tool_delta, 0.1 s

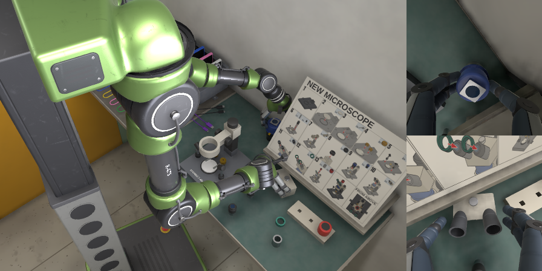R 259 1199 768, 50 85 18, 33 0 -94, 101, tips 0 -60 145, 12 58 147, -12 59 147. L 274 1181 1007, 0 100 0, 100 0 -8, 45, tips 0 31 144, 12 -31 146, -12 -32 147. Base. Camera 1991, 0 78 63, 100 0 0

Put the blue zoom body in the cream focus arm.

R500500500500500500501t500500500i500500500m500500500 L499498486499501500485t500471490i500524493m500528492 B500500500
